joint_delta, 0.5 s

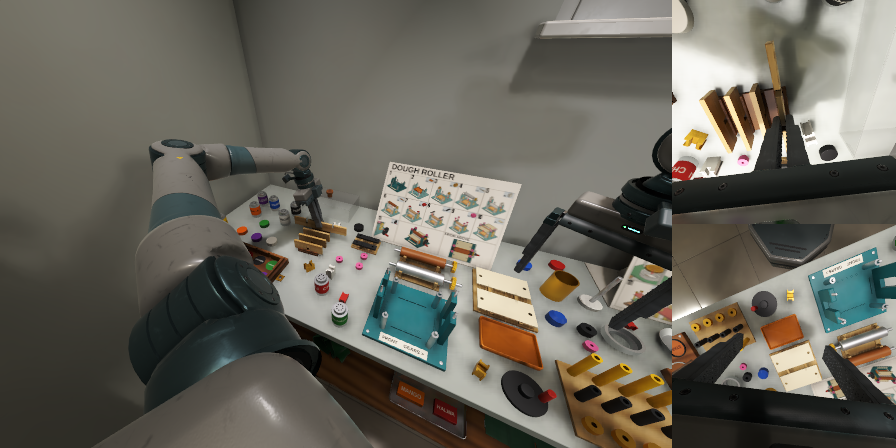R joints 102 12 -84 91 -78 98 -99, 575 33 266, 0 0 -100, 0 100 0, 128. L joints 29 93 -44 87 108 -68 -66, 454 678 57, 15 -21 -97, 83 56 0, 7. Torso joints 669. Base. Head 55 38. Camera 105 74 606, 45 64 -62, 82 -58 0

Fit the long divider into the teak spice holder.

L539664392599632551422493 B500500500
